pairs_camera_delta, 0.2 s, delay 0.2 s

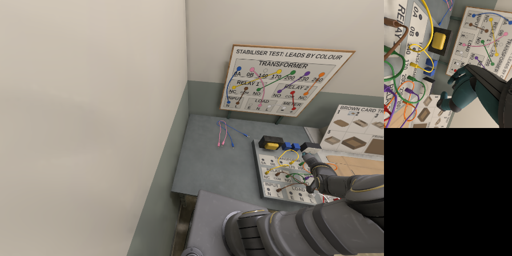R 577 158 607, 79 20 58, -26 -74 62, 13, tips 15 22 91, 14 57 92, 6 37 63. Base. Camera 763, 0 -64 -77

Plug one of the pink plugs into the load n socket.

position x=+0 y=-1 z=+1 thumb thumb_x=+0 thumb_y=+0 thumb_z=+0 index index_x=+0 index_y=+0 index_z=+0 middle middle_x=+0 middle_y=+0 middle_z=+0 | base forward=+78 left=+5 turn_left=+0.1
